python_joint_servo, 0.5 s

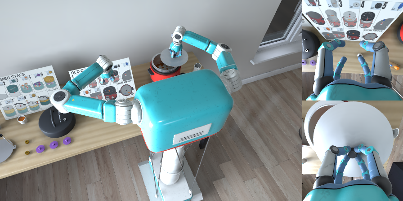R joints 64 39 -48 84 -115 96 6, 553 -205 263, 17 1 -99, -72 -68 -13, 17, tips 0 -15 123, 14 0 122, 0 16 122, -17 0 122. L joints 55 72 -45 126 -113 87 20, 452 302 321, 42 2 -91, 67 -68 29, 50, tips 0 32 123, 32 0 123, 0 -32 123, -31 0 123. Torso joints 573. Base. Camera -543 344 1356, 56 -19 -80, -33 -94 -1
right.servo_j([1.111, 0.686, -0.842, 1.471, -2.013, 1.673, 0.108])
right.gripper.move(0.017)
right.move_thumb(0.000, -0.015, 0.123)
right.move_index(0.014, 0.000, 0.122)
right.move_middle(0.000, 0.016, 0.122)
right.move_ring(-0.017, 0.000, 0.122)
left.servo_j([0.955, 1.255, -0.791, 2.196, -1.969, 1.525, 0.349])
left.gripper.move(0.050)
left.move_thumb(0.000, 0.032, 0.123)
left.move_index(0.032, 0.000, 0.123)
left.move_middle(0.000, -0.032, 0.123)
left.move_ring(-0.031, 0.000, 0.123)
torso.move(0.573)
base.move(0.000, 0.000, 0.000)

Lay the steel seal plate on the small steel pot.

right.servo_j([1.162, 0.517, -0.913, 1.248, -2.057, 1.563, 0.014])
right.gripper.move(0.003)
right.move_thumb(0.000, 0.010, 0.106)
right.move_index(-0.018, 0.000, 0.097)
right.move_middle(0.000, -0.015, 0.099)
right.move_ring(0.016, 0.000, 0.098)
